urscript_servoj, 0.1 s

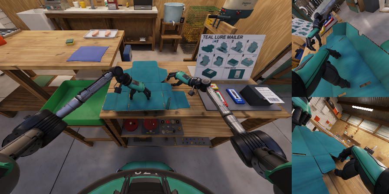R joints 34 27 -20 66 104 -43 -76, 642 -177 29, 43 45 -78, 54 57 62, 31, tips 15 24 125, 23 70 125, 6 70 125, -10 41 66, -22 39 60. L joints 50 26 -50 82 78 -72 -53, 503 38 16, 1 -2 -100, -4 100 -2, 93, tips 15 7 124, 23 -101 125, 6 -101 125, -10 -40 66, -21 -39 60. Torso joints 285. Base. Head 0 46. Camera 115 0 495, 64 0 -77, 0 -100 0
servoj([0.5920, 0.4796, -0.3475, 1.1454, 1.8070, -0.7526, -1.3346]) # right
rq_move(173) # right
set_thumb([0.015, 0.024, 0.125]) # right
set_index([0.023, 0.070, 0.125]) # right
set_middle([0.006, 0.070, 0.125]) # right
set_ring([-0.010, 0.041, 0.066]) # right
set_little([-0.022, 0.039, 0.060]) # right
servoj([0.8718, 0.4621, -0.8700, 1.4231, 1.3599, -1.2572, -0.9196]) # left
rq_move(8) # left
set_thumb([0.015, 0.007, 0.124]) # left
set_index([0.023, -0.101, 0.125]) # left
set_middle([0.006, -0.101, 0.125]) # left
set_ring([-0.010, -0.040, 0.066]) # left
set_little([-0.021, -0.039, 0.060]) # left
set_torso([0.285])
set_base([0.000, 0.000, 0.0000])
set_head([-0.0015, 0.7979])

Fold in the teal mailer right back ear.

servoj([0.5763, 0.4797, -0.3713, 1.2016, 1.7704, -0.7124, -1.2785]) # right
rq_move(172) # right
set_little([-0.021, 0.039, 0.060]) # right
servoj([0.8733, 0.4553, -0.8823, 1.4061, 1.3495, -1.2624, -0.9195]) # left
rq_move(47) # left
set_thumb([0.016, 0.004, 0.125]) # left
set_middle([0.006, -0.098, 0.127]) # left
set_base([0.000, 0.000, -0.0001])
